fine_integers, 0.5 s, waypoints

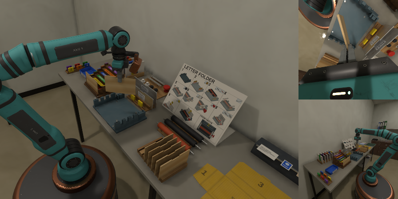R 375 -69 251, 0 -1 -100, 78 63 -1, 3. Camera -162 -809 802, 58 56 -59, 72 -69 6
37548,-6919,25141,13465,28346,-150,286

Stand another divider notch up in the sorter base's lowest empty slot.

39992,13772,25063,20204,24084,-35,0
